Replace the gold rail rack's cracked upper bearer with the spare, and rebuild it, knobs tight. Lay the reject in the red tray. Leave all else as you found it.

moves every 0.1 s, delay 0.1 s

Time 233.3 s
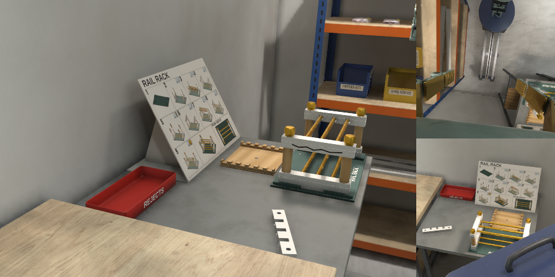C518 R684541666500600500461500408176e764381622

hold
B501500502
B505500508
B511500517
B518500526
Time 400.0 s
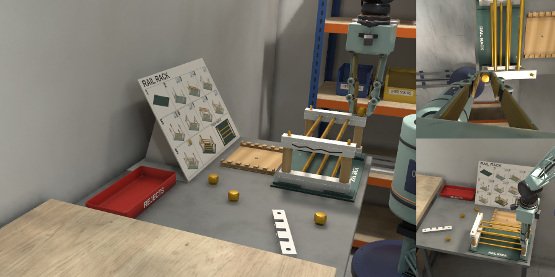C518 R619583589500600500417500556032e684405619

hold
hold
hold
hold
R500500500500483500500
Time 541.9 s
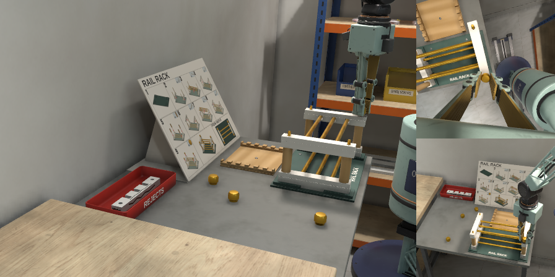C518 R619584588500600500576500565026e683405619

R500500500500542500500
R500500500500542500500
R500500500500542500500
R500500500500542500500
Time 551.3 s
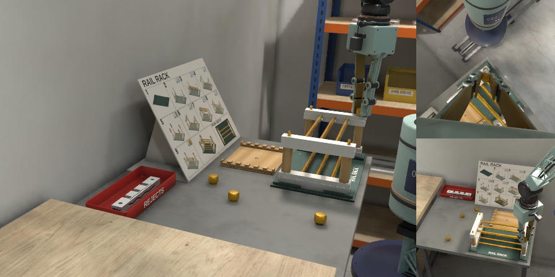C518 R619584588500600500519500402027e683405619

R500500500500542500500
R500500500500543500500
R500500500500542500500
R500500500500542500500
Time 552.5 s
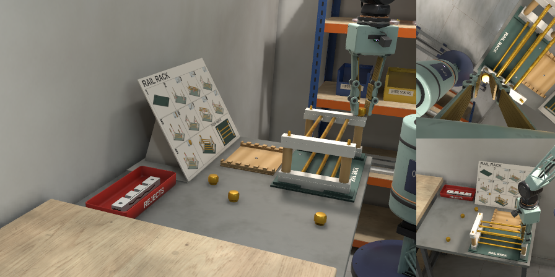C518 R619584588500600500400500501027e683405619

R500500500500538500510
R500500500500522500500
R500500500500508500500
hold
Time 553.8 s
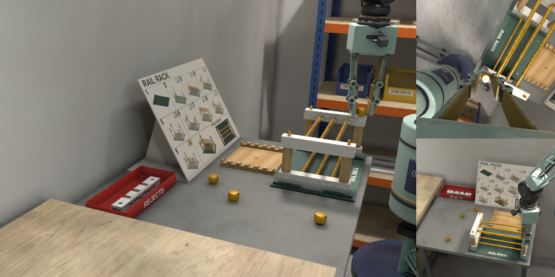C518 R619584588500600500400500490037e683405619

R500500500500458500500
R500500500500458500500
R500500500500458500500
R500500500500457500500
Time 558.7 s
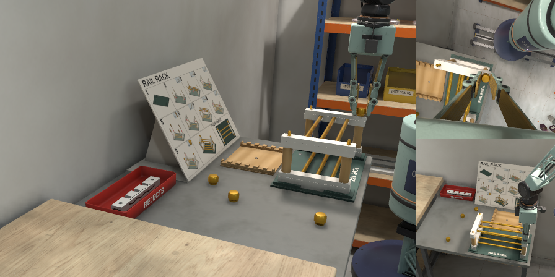C518 R619584588500600500591500458026e683405619

R500500500501542500500
R500500500501542500500
R500500500500542500500
R500500500500542500500
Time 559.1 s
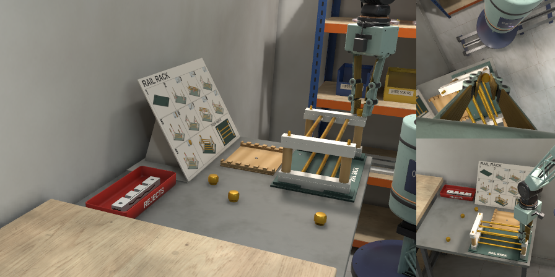C518 R619584588500600500549500413026e683405619

R500500500500542500500
R500500500500542500500
R500500500500543500500
R500500500500543500500
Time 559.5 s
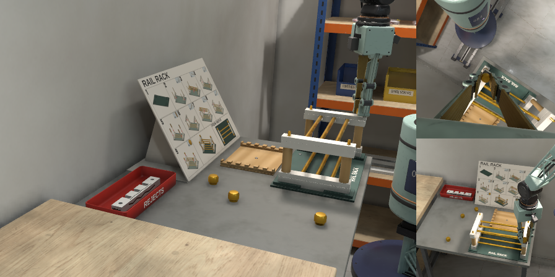C518 R619584588500600500489500401026e683405619

R500500500500542500500
R500500500500542500500
R500500500500542500500
R500500500500542500500
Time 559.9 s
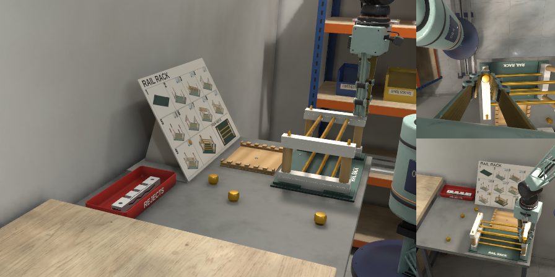C518 R619584588500600500439500421026e683405619

R500500500500540500500
R500500500500537500500
R500500500500535500500
R500500500500534500500
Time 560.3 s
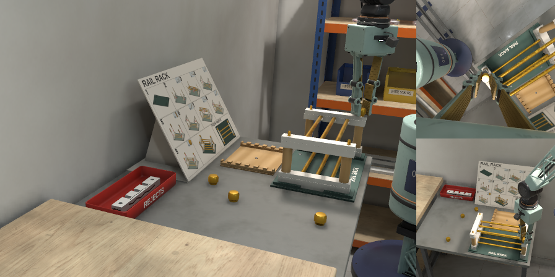C518 R619584588500600500404500473026e683405619

R500500500500534500500
R500500500500535500500
R500500500500535500500
R500500500500535500500
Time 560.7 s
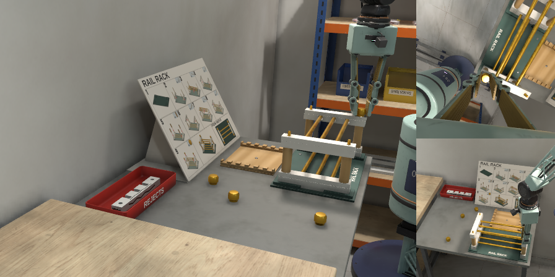C518 R619584589500600500401500516026e683405619

R500500500500527500500
R500500500500514500500
R500500500500505500500
hold
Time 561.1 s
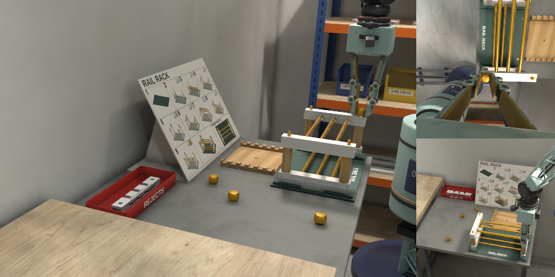C518 R619585588500600500413500549026e683405619

hold
R500500500500501500516
hold
hold
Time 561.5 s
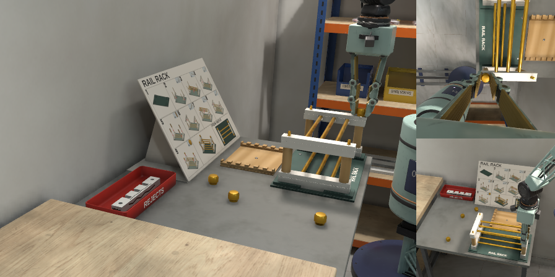C518 R619585588500600500413500550036e683405619

hold
hold
hold
R500495500
R500487500
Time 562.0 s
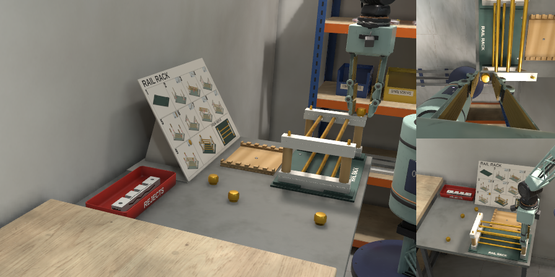C518 R619584588500600500414500550043e683405619

R499481500
R497479499500498500500
R489483495500494499500
R476490490500489499500
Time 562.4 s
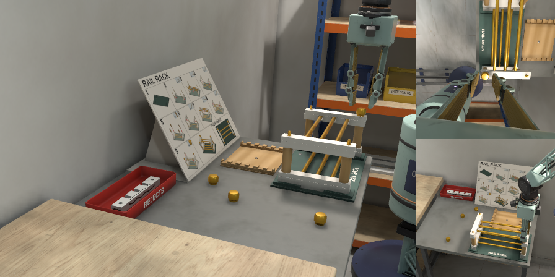C518 R617575588499600500412500547043e689404622

R462499484501484499500
R453504481501478500500
R449507479500473500500
R447510478499470501500
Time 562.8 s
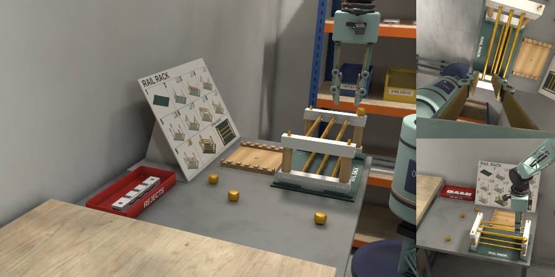C518 R602576580501600501403501524043e679406617

R448512478499468501500
R448512479499467502500
R448513479499465502500
R449514479499464502500
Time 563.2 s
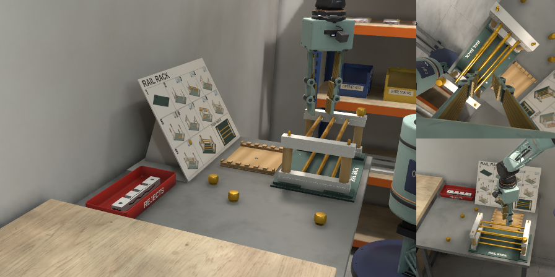C518 R579581569502600501404502471043e653414605

R448515478499463502500
R448516478499462503500
R449516479498462503500
R449516479498463502500
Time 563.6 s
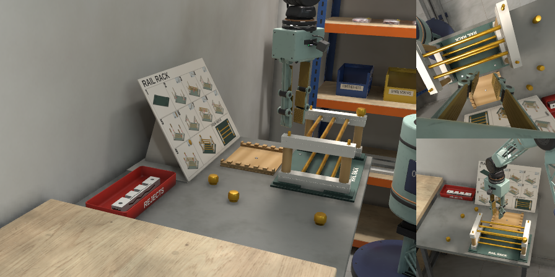C518 R558587559502600501434502425043e635424596

R448517479499464502500
R449518479499464502500
R450519479498465503500
R450520480498466503500
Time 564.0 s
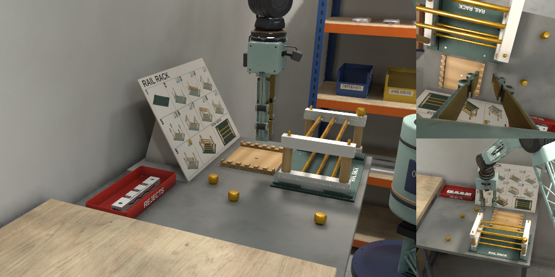C518 R540593550503600501474502404043e622433590

R450521479499468503500
R450522479499470503500
R453524480499474503500
R457525483499478502500
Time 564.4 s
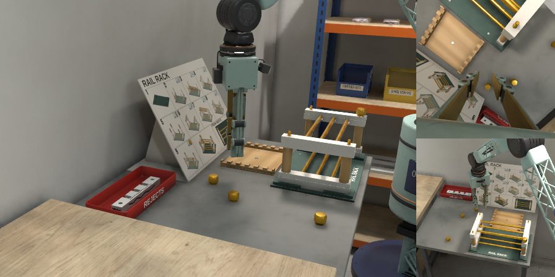C518 R517603540502600501523501403043e603451581

R467524487498483502500
R481520493498489503500
R493513497499495503500
R498506498
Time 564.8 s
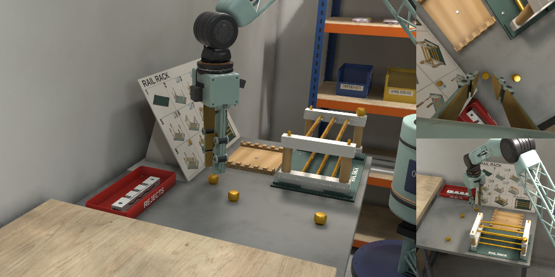C518 R508611536502600501540500408043e595460577

hold
hold
hold
R500509501
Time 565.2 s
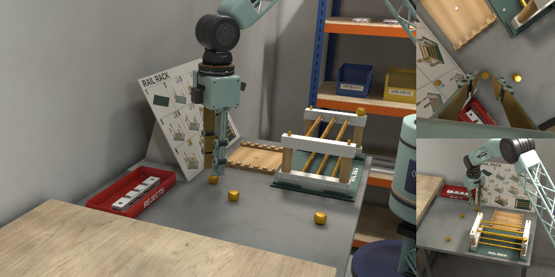C518 R508612535500600501540500408043e595460577

R500517501
R500520501
R500514501500500501472
R500507501
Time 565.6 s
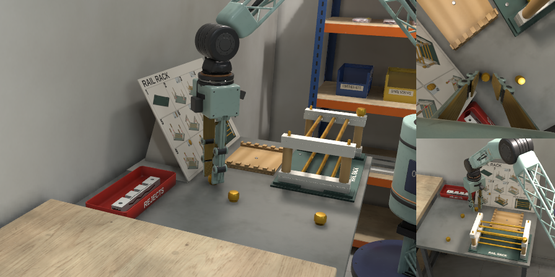C518 R508618536500600501540500408043e593463576

R500503500
hold
hold
R500500500
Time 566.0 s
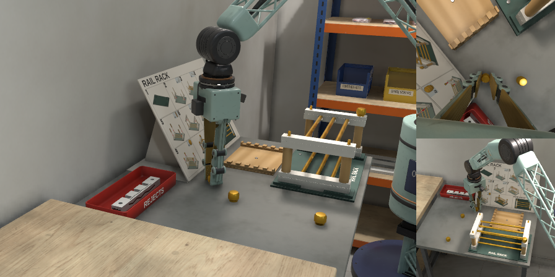C518 R508619536500600501540501408026e593463576

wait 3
R501492501500498500500
R504484503500495500500
R514475511499488500500
R524473519500481499500
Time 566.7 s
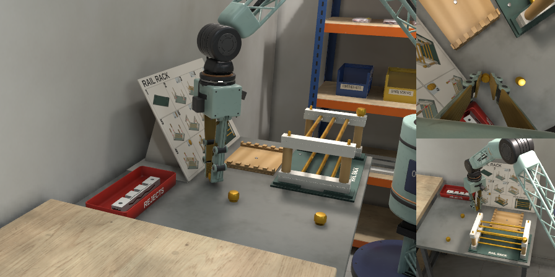C518 R509615537499600500545501410026e597458578

R533471526500474499500
R537472529501469498500
R540474531501466498500
R539476530501464498500
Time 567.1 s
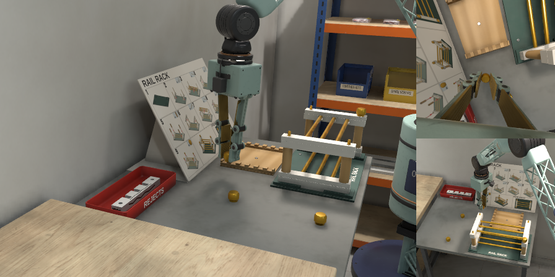C518 R522603548498600499576501435026e610443588

R539478530502463498500
R537479530502462497500
R537480529502462497500
R536481528501463497500
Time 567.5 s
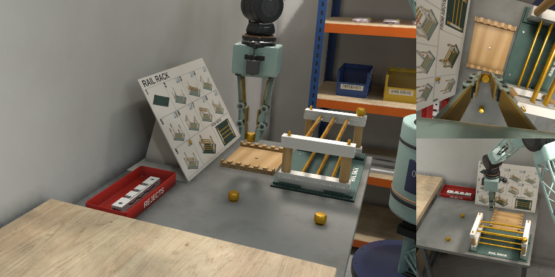C518 R538594562498600499599502484026e623430597

R537483528501463498500
R537483529502462498500
R537483530502462498500
R537483531502462498500
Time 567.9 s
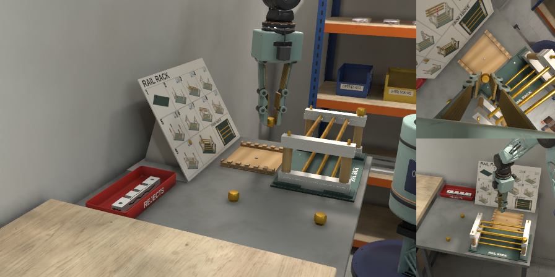C518 R550588573498600499595502531026e633423604

R539484531501463498500
R541484532501463498500
R543485534502465498500
R543488534502467498500
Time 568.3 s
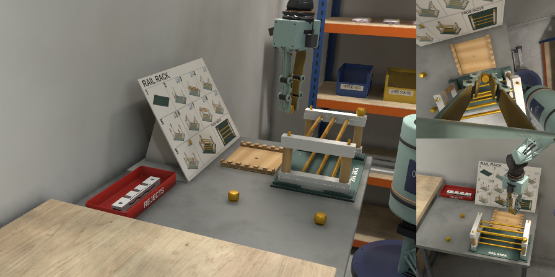C518 R566581587498600499565502576026e649415613

R540493531502472498500
R534498526502478497500
R522505517502486497500
R511509509502492498500
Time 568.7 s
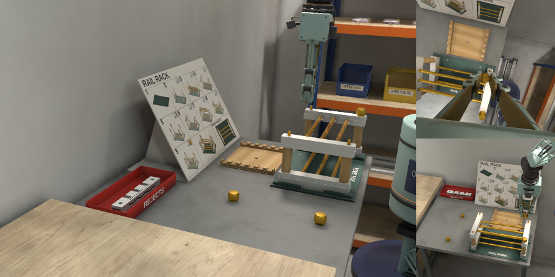C518 R583578601499600499526501597026e665409621

R503508503
hold
hold
hold
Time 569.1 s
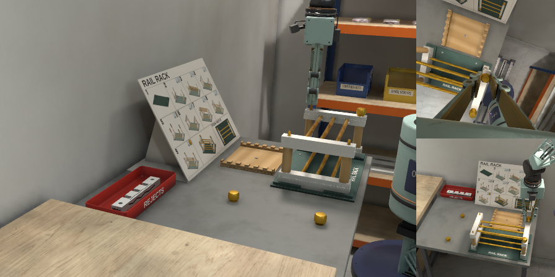C518 R584580603500600501522499598026e663409621

R500501500
R500502500
R500504500
R500505500
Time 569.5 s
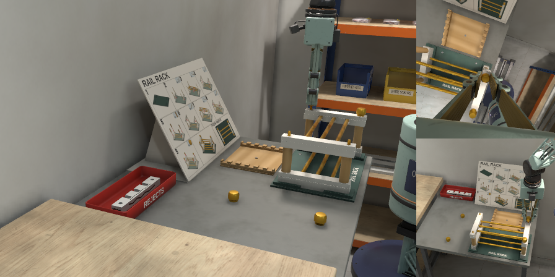C518 R584581603500600500522500598026e663409621

R500505500
R500504500
R500503500
hold
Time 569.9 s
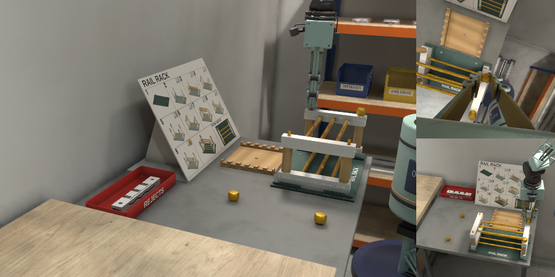C518 R584583603500600500522500598026e661410620

hold
hold
R500500500500517500500
R500500500500534500500
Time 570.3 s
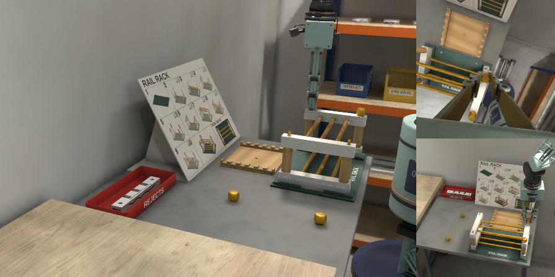C518 R584583603500600500530500595026e661410620

R500500500500542500500
R500500500500542500500
R500500500500542500500
R500500500500542500500
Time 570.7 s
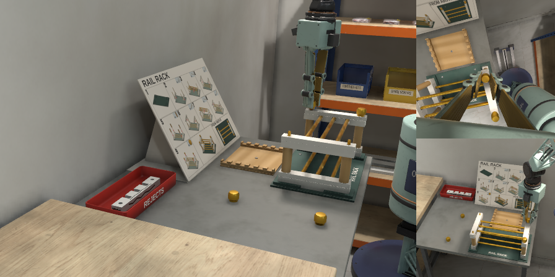C518 R584583603500600500575500566026e661410620

R500500500500542500500
R500500500500542500500
R499500500500542500500
R499500500500542500500
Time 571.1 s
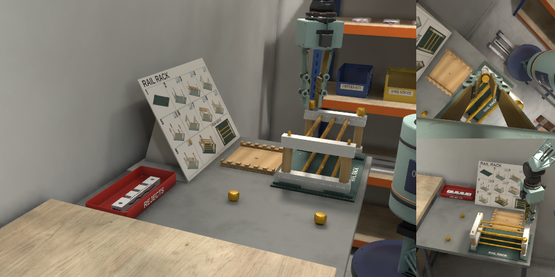C518 R584583603500600500599500511026e661410620

R500500500499542500500
R500500500499542500500
R500500500499542500500
R500500500500542500500
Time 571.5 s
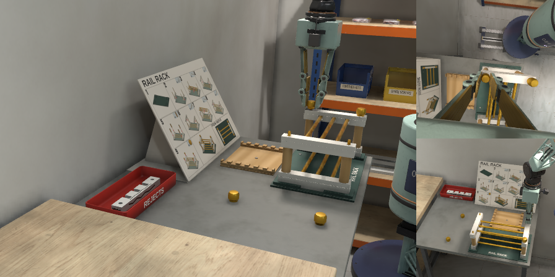C518 R584583603500600500587500451026e661410620

R500500500500542500500
R499500500500542500500
R499500500499542500500
R500500500500542500500
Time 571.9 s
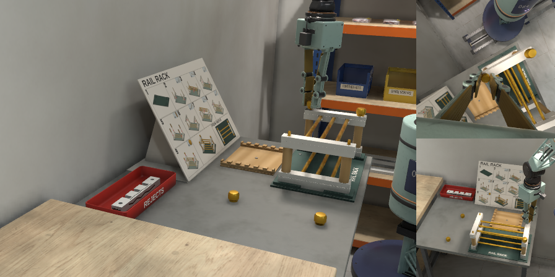C518 R584583603500600500536500407026e661410620

R500500500500542500500
R499500500500542500500
R499500500500542500500
R499500500500542500500
